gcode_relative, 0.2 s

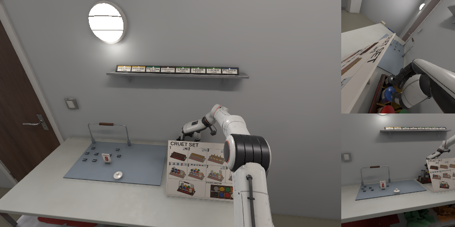R 764 105 145, 5 4 -100, 19 98 5, 20, tips 22 46 177, 34 87 178, 9 87 178, -14 57 94, -30 55 84. Base. Camera 33 164 785, 87 7 -49, 8 -100 0

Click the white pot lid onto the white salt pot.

G91 G1 X-5.9 Y20.1 Z6.8 A-0.2 B0.4 C-0.3 S20.8
M100 (little) -0.1 0.9 1.0
